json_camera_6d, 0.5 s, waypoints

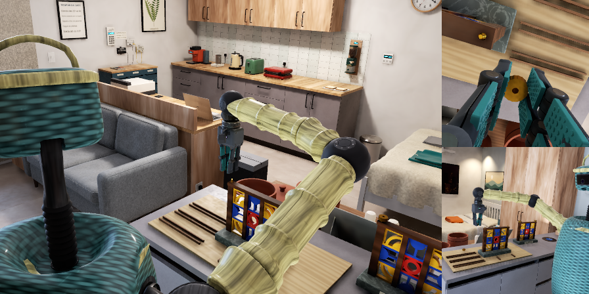R 30 68 1365, -3 94 35, -74 -26 63, 21. Base. Camera 821, 4 -93 -36
{"arm": {"position": [0.030, 0.068, 1.365], "rotation": [-0.676, 0.236, -0.698, -0.736, -0.257, 0.626], "gripper": 0.021}, "base": [0.000, 0.000, 0.000]}

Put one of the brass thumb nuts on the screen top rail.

{"arm": {"position": [0.039, 0.049, 1.325], "rotation": [-0.143, 0.338, -0.930, -0.989, -0.073, 0.126], "gripper": 0.000}, "base": [0.000, 0.000, 0.000]}
